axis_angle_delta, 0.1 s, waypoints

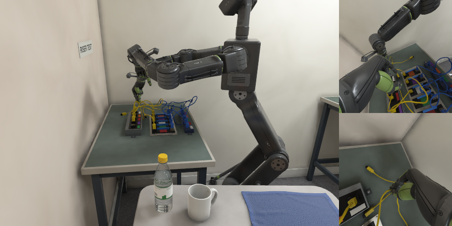R 656 -58 88, -23 17 -96, 81 -51 -29, 0, tips 15 40 125, 23 49 125, 6 52 125, -10 43 56, -22 42 51. L 501 108 260, -24 -16 -96, -42 91 -5, 15, tips 15 -25 124, 15 -68 126, 7 -43 74, -10 -40 66, -21 -39 60. Base. Camera 13 1293 553, 28 -89 -35, -95 -30 -1

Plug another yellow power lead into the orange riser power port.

right position: -0.1 -0.1 0.1; rotation: -0.18 0.79 -0.58 0.6; thumb: 0.1 1.6 -0.5; index: -0.2 -0.5 -0.2; middle: 0.0 -0.5 -0.2; ring: 0.0 0.0 0.0; little: 0.0 0.0 0.0
left position: 0.0 0.0 -0.1; rotation: -0.97 0.16 -0.19 0.4; gripper: 1.6; thumb: 0.0 0.0 0.0; index: 0.0 0.0 0.0; middle: 0.0 0.0 0.0; ring: 0.0 0.0 0.0; little: 0.0 0.0 0.0
